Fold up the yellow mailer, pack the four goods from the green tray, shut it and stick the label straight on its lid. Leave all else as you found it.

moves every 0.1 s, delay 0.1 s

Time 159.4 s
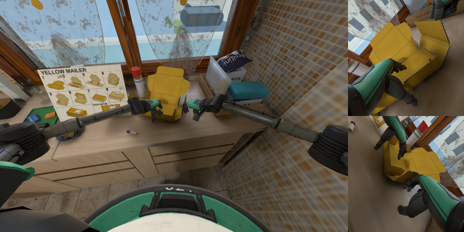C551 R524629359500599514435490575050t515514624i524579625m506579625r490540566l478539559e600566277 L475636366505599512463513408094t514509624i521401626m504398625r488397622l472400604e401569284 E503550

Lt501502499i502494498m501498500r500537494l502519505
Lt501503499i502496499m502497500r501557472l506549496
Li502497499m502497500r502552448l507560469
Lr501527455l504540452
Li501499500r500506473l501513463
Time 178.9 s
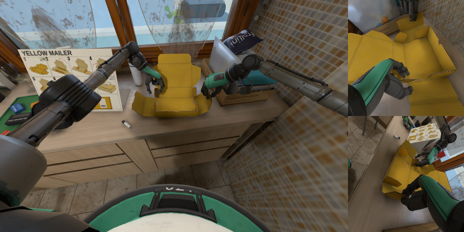C553 R543599357504598520402500519000t515538624i523549625m505553625r490543556l478542551e609551274 L474609375491595472405483474032t515477624i524430625m506429625r490460566l478461559e435554305 E503550

Lt500497500i500502500m500502500
Lt500496500i500504500m500504500
Lt500496500
Lt500496500i500504500m500504500
Lt500496500i500504500m500504500
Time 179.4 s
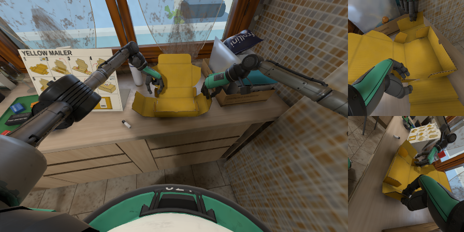C553 R543599357504598520402500519000t515538624i523549625m505553625r490543556l478542551e609551274 L474609375491595472405483473025t515473624i524434625m506433625r490460566l478461559e435554305 E503550

Lt500496500i500504500m500504500
Lt500496500i500504500m500504500
Lt500496500i500504500m500504500
Lt500496500i500504500m500504500
Lt500496500i500504500m500504500
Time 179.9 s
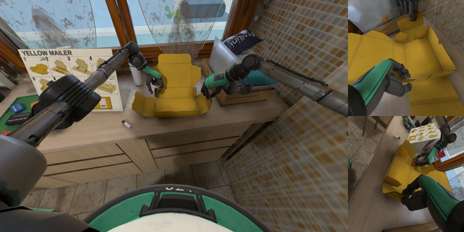C553 R543599357504598520402500519000t515538624i523549625m505553625r490543556l478542551e609551274 L474609375491595472405483473013t515467624i524440625m506439625r490460566l478461559e435554305 E503550

Lt500496500i500504500m500504500
Lt500496500i500504500m500504500
Li500504500m501500500
Lt500501500i500505500m500499500
Li500505500
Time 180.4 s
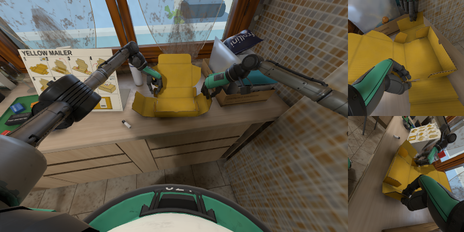C553 R543599357504598520402500519000t515538624i523549625m505553625r490543556l478542551e609551274 L474609375491595472405483473005t515463625i524446625m507442626r490460566l478461559e435554305 E503550

Lt501489496i499503498m499506497
Lt503472489i497509495m499514494r500500497l501500498
Rt504520492i497489495 Lt505460479i496515491m499520490
Lt506463478i496518490m499521488r500500497l501500497
Lt506465479r500500497
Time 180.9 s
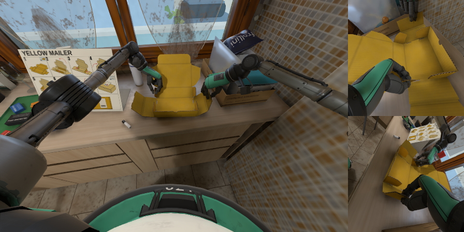C553 R543599357504598520402500519000t515538624i522549625m505553625r490543556l478542551e609551274 L474609375491595472405483474000t514458623i522448624m505443625r490460563l479461557e435554305 E503550

Li497519490r500500497l501500498
Lr500500497l500500498
Lr500500497l500500498
hold
L499502498505500501500r500499497l500499498
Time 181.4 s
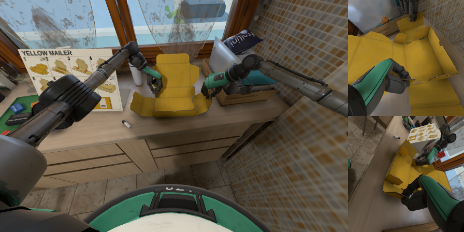C553 R543599357504598520402500519000t514538624i522549625m505553625r490543556l478542551e609551274 L474609375491595472405483474000t514458623i522448624m505444625r491460559l479461554e435554305 E503550

L499504493511500501500
L499506489515500501500e453523479
L499507487517500501500r499499499l500499498
L499509488517500500500
L499510489517500500500
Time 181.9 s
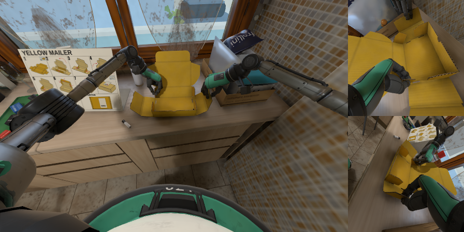C553 R543598357504598521402500519000t514538624i522549625m505553625r490543556l478542551e609551274 L474610372490599493405488471000t514458623i522448624m505444625r490459557l478459552e416562297 E503550

L499510490517500501500r500498499
L499511490517500501500
L499512490517499501500
L499512490517499500500
L499513491517500500500
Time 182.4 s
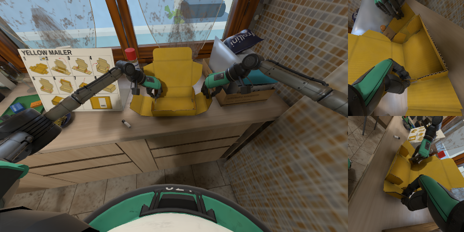C553 R543598357504598521402500519000t514538624i522550625m505553625r490543556l478542551e609551274 L474613368489597523405497468000t514458623i522448624m505444624r490457556l478459551e403568285 E503550

L499513492516500501500
L499513492516500501500
L499513493517499501500
L499511494513500500500
R500500500t503520493 L499508497506500500500
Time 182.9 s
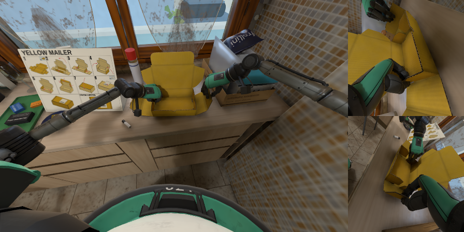C553 R543598357504598520402500519000t514538624i522550625m505553625r490543556l478542551e609551274 L474617365489585551405506469000t514458623i522448624m505444624r490457556l478459551e396571276 E503550

hold
hold
hold
hold
Re497510499
R499500500e493521498
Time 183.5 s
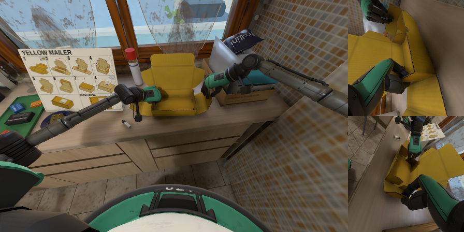C553 R543598357504598521402500519000t514538624i522550625m505553625r490543556l478542551e608552274 L474617365490584554405508470000t514458623i522448624m505444624r490457556l478459551e396571275 E503550

Re491527497
R499500500e489527498 Lt506466480m500519489
Re487527498 L499505499
Re485526498
R499500501e483526498
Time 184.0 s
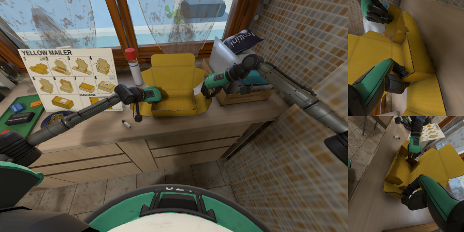C553 R543598357503598521402499519000t514538624i522550625m505553625r490543556l478542551e603566272 L474617365490584554405508470000t514458623i522448624m505444624r490457556l478459551e396572275 E503550

R499500500e480527499
R499500500500499499500e478526499
Re482519499
hold
hold
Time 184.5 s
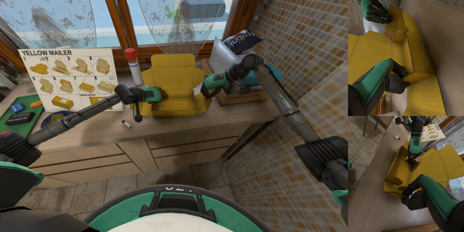C553 R543599357504598521402500519000t514538624i522550625m505553625r490543556l478542551e594576272 L474617365490584554405508470000t514458623i522448624m505444624r490457556l478459551e396572275 E503550

hold
R500499500t502512496i499493497m500495498
R500498500t500502500i500499500m500499500
R500497500t500499500i500501500m500501500
R500494500t500499500i500501500m500501500
R500485500t500498499i500502499m500502499
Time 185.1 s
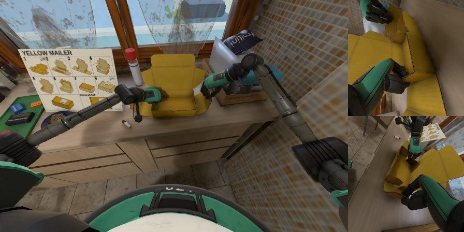C553 R543598357504598521402500519001t514536625i522550626m505554626r490543556l478542551e594576272 L474618365490584554405508470000t514458623i522448624m505444624r490457556l478459551e396572275 E503550

R500477501500502501500t500499499i500507501m500503499
R500477501500507503500t501494499i500513500m500508500r500498502l500499502 L499505500498500500500
R500483501501513506500t502488499i501522498m500513500r500499504 L499504500497500501500
R500488500501516507500t501484500i501521498m500516501r500497505l501498505 L499504500497499501500
R500488501502517508500t501483500i502520499m501518500r500499506l501497504
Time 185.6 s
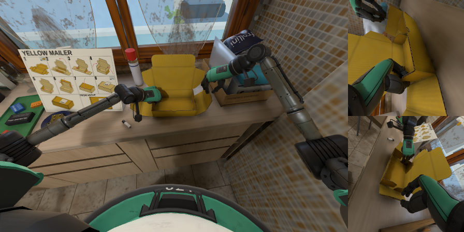C553 R543589357501598521405495530022t515527624i522564625m505564625r490541558l478541553e596575271 L474617365489585552405507470000t514458623i522448624m504444624r490457556l478459551e396571276 E503550

R500488501502518508500t500483501i501517501m501518500l501498505
R501488501502518508500r500500504l500499504 L499504500499500500500
R501488500502517508500t500494500m500507500 Lt506466481i497520489
R500489500502517507500i501502500r500500502
R500489501501517507500
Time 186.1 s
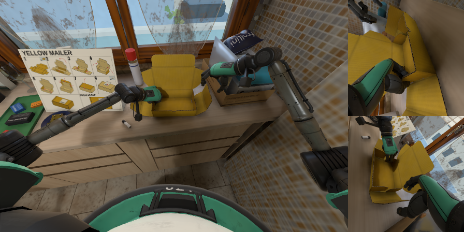C553 R543583357495597525420481557062t515508624i523585625m506585625r490540565l478539559e598578265 L474617365489585552405507470000t514458623i522448624m504444624r490457556l478459551e396571276 E503550

R500488501501517508500r500500501
R501488501502517508500
R501489501502517507500
R502489503502517507500
R502490504501517507500
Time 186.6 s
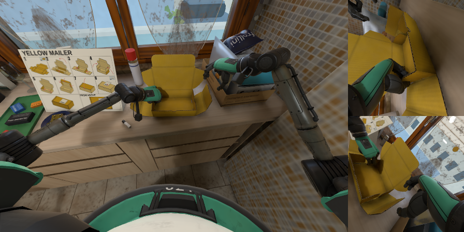C553 R543577357490595530444470577062t515508624i524585625m506585625r490540566l478539559e598581262 L474617365489585552405507470000t514458623i522448624m504444624r490457556l478459551e396571276 E503550

R503492505501517507500
R505495507502517507500
R506499508502517508500
R506504508502517508500
R506505508502517507500
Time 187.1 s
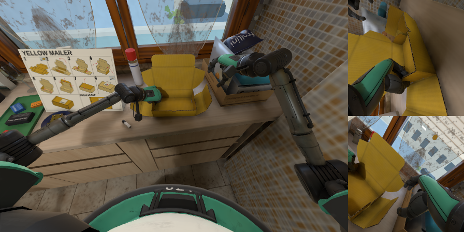C553 R546574361487592536475462589062t515508624i524585625m506585625r490540566l478539559e594586260 L474617365489585552405507470000t514458623i522448624m504444624r490457556l478459551e396571276 E503550

R505507508502516506500
R503516505501511504500
R501528502
R500534500
R500534500
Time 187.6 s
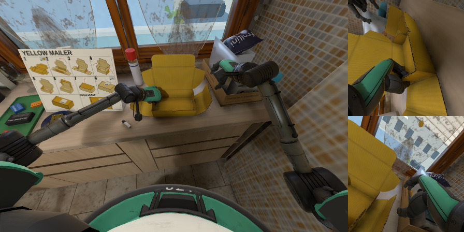C553 R548582363487591540495459591062t515508624i524585625m506585625r490540566l478539559e590591255 L474617365489585552405507470000t514458623i522448624m504444624r490457556l478459551e396571276 E503550

R500534500
R499535500
R499535500
R499534500
R500534500
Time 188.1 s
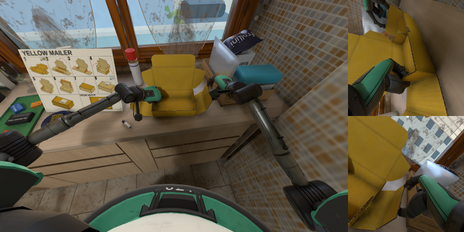C553 R548600363487591540495459591062t515508624i524586625m506585625r490540566l478539559e588595248 L474617365489585552405507470000t514458623i522448624m504444624r490457556l478459551e396571276 E503550

R500532500
R500522500i499499500
hold
hold
Rt501500500i499499500
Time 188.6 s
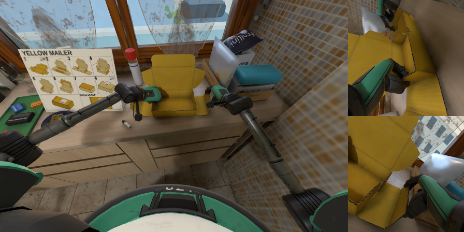C553 R548610363487591540494459591062t514508624i524586625m506585625r490540566l478539559e587596245 L474617365489585552405507469000t514458623i522448624m504444624r490457556l478459551e396571276 E503550

hold
R500494501500501499500t502500501
R500483501499502498500
R501474502499504497500
R502471503499504497500t502501500
R508474503498505497500t502503500i498497500m500498500
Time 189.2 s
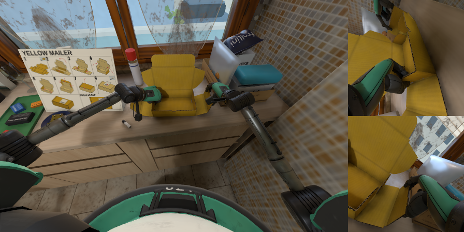C553 R548603363490591539495460592064t514507625i525586625m506585625r490540566l478539559e587595248 L474617365489585552405507469000t514458623i522448624m504445624r490457556l478459551e396571276 E503550

R517479503498505497500t502508500i498495500m500496500r500500498l501501499
R519487503498505497500t503513499i497492500m500494499r500500497l501501497
R514493503t503510499i496494500m500496499
Rt504505500i495495500m500499500r500500497
Rt504499501i495496500m500502501r500500497l500500498
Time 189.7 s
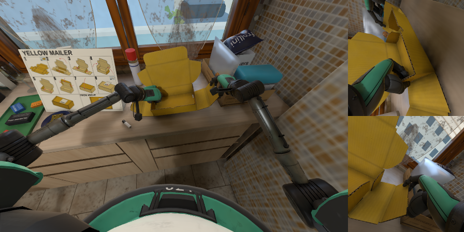C553 R553596364494592538496462592052t511516623i529586625m506580624r490540563l479540557e589593251 L474617365490585552405507470000t514459623i522448624m505445624r490457556l478459551e396571276 E503550

Rt504497501i495497500m500503501l500500498
R502501501t504497501m500503500r500501498l500501498
R499505502t504498500i495498500r500501500l501500500
R494510502t505498500m500502500r500501501l500500501
R490512502r500500502l500499502
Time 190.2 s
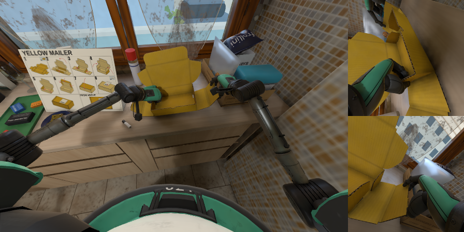C553 R552597364494592538496462592058t510511624i529586625m506583625r490541560l479540555e588594251 L474617365490585552405507470000t514459623i522448624m505445624r490457556l478459551e396571276 E503550

R488512502r500500502l500499502
R487512502t504499501r500500502
R487511501l500500502
R491507501i497500500r500500502
hold
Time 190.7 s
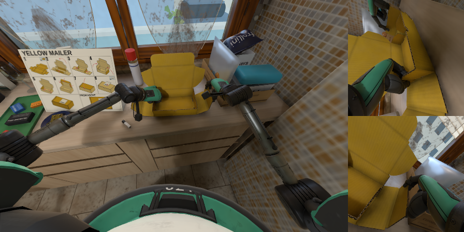C553 R546602364495592538497462592061t511509624i527585625m506584625r490541563l478539557e584596251 L474617365490585552405507470000t513459623i522449624m505444624r490457556l478459551e396571276 E503550

hold
hold
Rt504500500i498501500
Rt504496501i497505501m499490498
Rt503490501i494510501m499470481
Rt503488500i491517499m500462462r500500501l501500501
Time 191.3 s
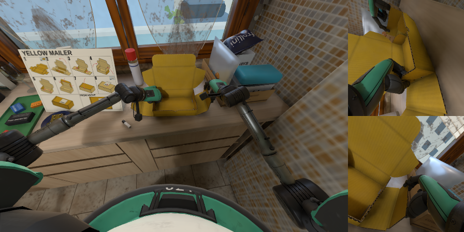C553 R546603364495592538497462593061t510504625i527589626m505572621r490541564l478539558e583596251 L474617365489585552405507470000t513459623i522449624m505444624r490457556l478459551e396571276 E503550

Rt503485499m501471457
Ri492511498r500500501
Rt505491499i493508498
Rt507494499i492508497m500499494
Rt508495499i490509496m500500496
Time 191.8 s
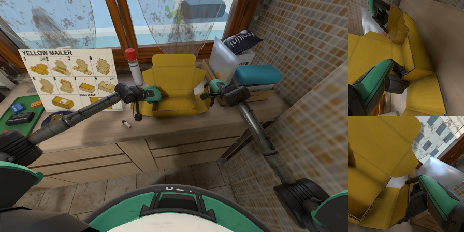C553 R546603364495593537496462593069t507488622i524602626m506543578r490541566l479539559e584596251 L474618365489585552405507470000t513459623i522449624m505444624r490457556l478459551e396571276 E503550

Rt509497500i489508496
R501495499504506500500t511498500i489509495
R502488498509509500500t512498500i489509495
R504488499509514500500t512499501i488510495
R507494501504519499500t514501501i487510494
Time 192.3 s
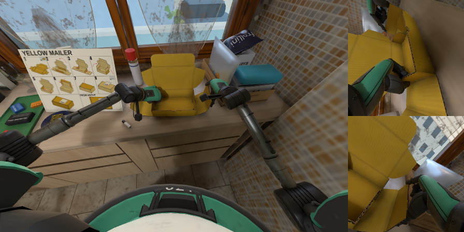C553 R546599364497589545502455589074t514485622i517605624m506543575r490541566l479539559e582597248 L474618365489585552405507470000t513459623i522449624m505445624r490457556l478459551e396571276 E503550

R507506503497519500500t507502502i491505497
R506515504491514501500t498502501i502498501
R504514503492507501500t494502501i505497502
R502506502496503500500t494502500
R500501500t497501500
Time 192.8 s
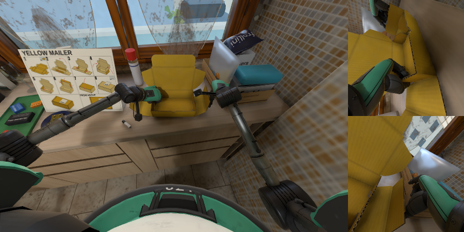C553 R550604364504593537519463591073t516487623i514607623m506543575r490541566l479539559e575599251 L474618365489585552405507469000t513459623i522449624m505445624r490457556l478459551e396571276 E503550

hold
hold
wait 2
R500501501
hold
hold
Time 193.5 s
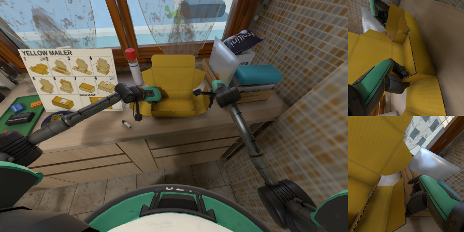C553 R550604364505593537519463591072t515488623i515606623m506543575r490541566l479539559e574599251 L474618365489585552405507469000t513459623i522449624m505445624r490457556l478459551e396571276 E503550

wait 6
Ri503500500m499501509
Ri506500501m499508529
Ri507500500m499535546
Ri506500501m501555540
Rm501549521
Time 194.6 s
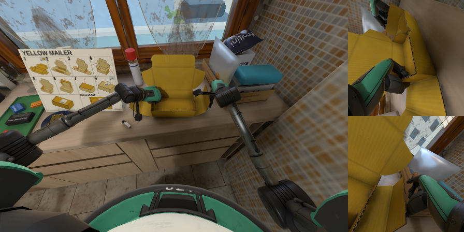C553 R550604364505593537519463591086t515488623i522606624m506572621r490541566l479539559e574599251 L474618365489585552405507469000t513459623i522449624m505445624r490457556l478459551e396571276 E503550

Rm501528504
Rm500515499
Rm500508500
hold
hold
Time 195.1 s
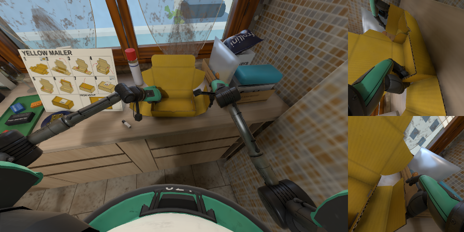C553 R550604364505593537519463591096t515488623i524606624m506606625r490541566l479539559e574599251 L474618365489585552405507469000t513459623i522449624m505445624r490457556l478459551e396571276 E503550

hold
R499500500t500502501i500498501
R497504495500499502500t500511501i500490501m500494500
R495509491501498504500t500516501i500485501m500488500
R496512493501496505500m500488500
R498512498501495504500t500510500i500490500m500488500
R499510501501494503500i500495500m500490500
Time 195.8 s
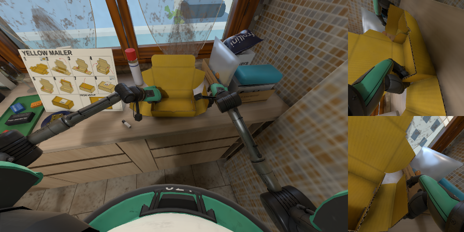C553 R548608362498592538517462591072t515504624i524590625m506593625r490541566l479539559e576600246 L474618365489585552405507469000t513459623i522449624m505445624r490457556l478459551e396571276 E503550

R498509501500494503500t500504500i500495500m500495500 Lt508465480
R497507501500494503500i500501500m501500500
R496505501500494502500t500507500i500498500m500499500
R495503501501495501500t501511500i500496500m500496500r500500497l500500498
R493500501502495500500t501512499i500494500m500494499
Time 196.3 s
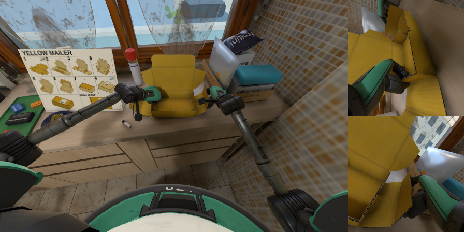C553 R546611363490592538509462592058t515513624i524585626m506587625r490541565l479539559e579600245 L474618365489585552405506469000t513459623i522449624m505445624r490457556l478459551e396571276 E503550

R492499500503495499500t500495500i500501500m500499500r500500501l500500501
R490497499505496498500t500490500i500502500m500501500l500500502
R488494499506496498500t499490501i500503500
R485491499507496498500t500496500i501502500
R481489499507497497500
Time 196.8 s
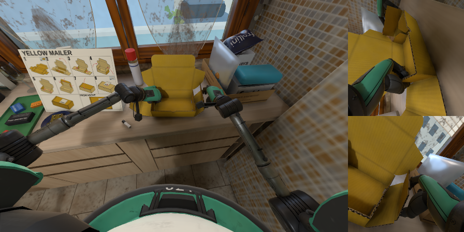C553 R541608363490588546501454589062t515508625i523585626m506585625r490541566l479539560e579600244 L474618365489585552405506469000t513459623i522449624m505445624r490457556l478459551e396571276 E503550

R478489498508499496500
R477491498508499496500
R477494498507498497500
R485497499504498498500i501499500
R494499500i500499500
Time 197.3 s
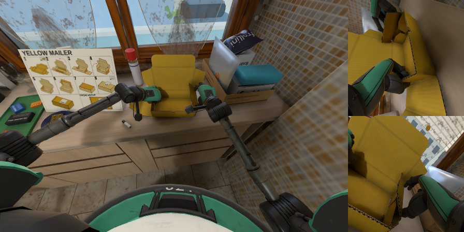C553 R531604362494583555496444583063t514508624i524586625m506585625r490541566l479539560e573602242 L474618365489585552405506469000t513459623i522449624m505445624r490457556l478459551e396571276 E503550

Rt501501500
Rt502501500
hold
R499501501500496500500i500499500
R497501501500489499500
R496501501500482499500
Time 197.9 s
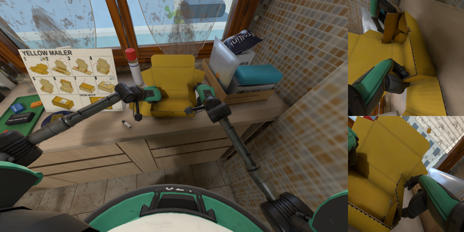C553 R530604362491583555490444582062t515508624i523586625m506585625r490541566l479539560e577601243 L474617365489585552405507469000t513459623i522449624m505445624r490457556l478459551e396571276 E503550

R496501502500480499500
R497501502498480498500t500501500i500498500
R497502501496481496500
R496502501495481495500t500503500i500499500m500499500
R496503501494482494500t500501500i501498500
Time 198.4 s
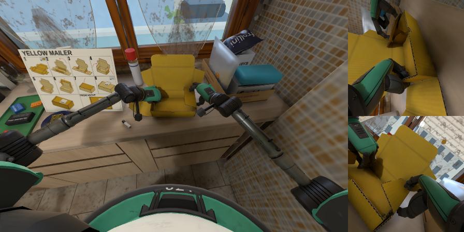C553 R527605362478586547460448575061t515509624i523586625m506585625r490541566l479539560e596588253 L474617365489585552405506469000t513459623i522449624m505445624r490457556l478459551e396571276 E503550

R497502502493482493500t500502500i501499500
R497503502492483491500t500506500i501496500m500497500r500500499l500500499
R497502501493487492500t499500500i500498500m500498500r500499500l500499500
hold
hold
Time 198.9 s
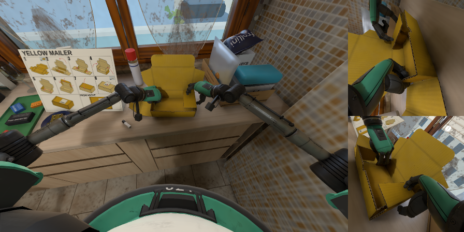C553 R526606362479592533437462567057t515512624i524583625m506584625r490540566l479539559e602575264 L474618365489585552405506469000t513459623i522449624m505445624r490457556l478459551e396571276 E503550

hold
hold
R496503501496494496500t500501500i500499500m501497500
R493504501493488492500t500505500i500498500m501498500l500501500
R493504502492485489500t501511500i500495500m500495500r500501498l501501498
R495505501492485488500t501514499i500493500m500494500r500500497l501500497
